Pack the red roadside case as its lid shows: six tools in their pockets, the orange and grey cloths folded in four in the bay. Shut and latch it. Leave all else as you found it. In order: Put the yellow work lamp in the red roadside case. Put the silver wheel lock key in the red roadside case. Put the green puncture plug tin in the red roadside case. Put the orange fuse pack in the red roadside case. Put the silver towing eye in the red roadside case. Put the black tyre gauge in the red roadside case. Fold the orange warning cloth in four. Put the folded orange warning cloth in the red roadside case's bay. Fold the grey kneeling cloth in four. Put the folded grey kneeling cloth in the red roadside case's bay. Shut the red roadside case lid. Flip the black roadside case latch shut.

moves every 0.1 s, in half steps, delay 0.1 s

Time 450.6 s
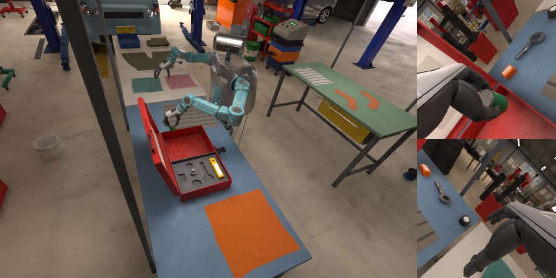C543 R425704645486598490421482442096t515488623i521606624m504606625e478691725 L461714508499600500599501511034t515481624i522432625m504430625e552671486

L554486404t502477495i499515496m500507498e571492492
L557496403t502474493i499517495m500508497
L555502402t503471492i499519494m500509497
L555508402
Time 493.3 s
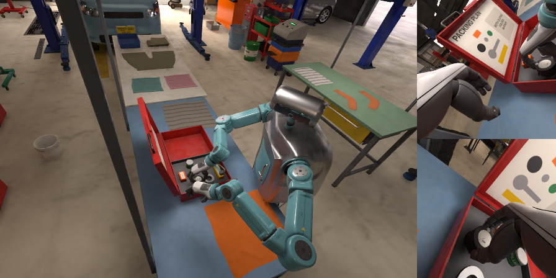C543 R505734419500600500401500489046t516512624i521573625m504573625e541695494 L504705374484598506591518462038t515480625i521427626m504427625e584673309

hold
L498500499500498500500
hold
L500500500
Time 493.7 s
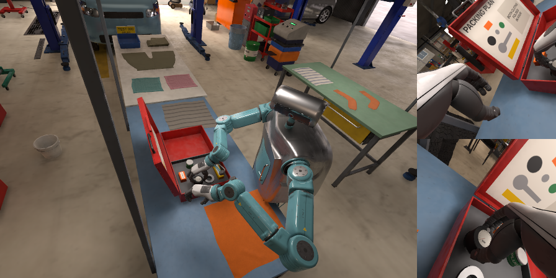C543 R505734419500600500401500489046t516512624i521573625m504573625e541695494 L504704371483598505595518473038t515480625i521427626m504427625e585672309

R500500500503502504500
R498504499505502512500
R497506496511500519500e495482488
R499506497513500520500e491474487
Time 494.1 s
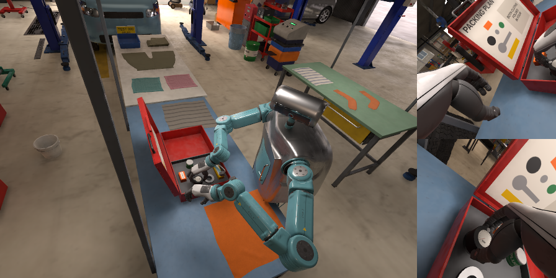C543 R504734419497600502401497490046t516512624i521573625m504573625e541695493 L504704371483598505595518473038t515480625i521427626m504427625e585672309

R499506497511500519500
R498510499
R500512500
R503510499
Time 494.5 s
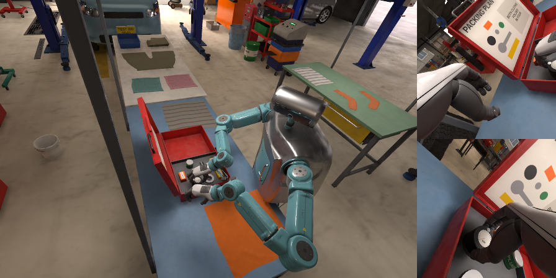C543 R504736419485598509402486489046t516512624i521573625m504573625e540692491 L504704371483598505595518473038t515480625i521427626m504427625e585673309

R506506496
R506504496499500497500
R502506501496500489500
R495506502493500483500
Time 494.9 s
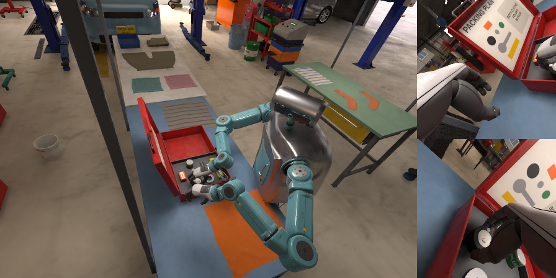C543 R505738418485599509402486489046t516512624i521573625m504573625e541694490 L504704371483598505595518473038t515480625i521427626m504427625e585673309

R494508504491500482500
R495508502494500486500
R495508502497500492500
R497508501
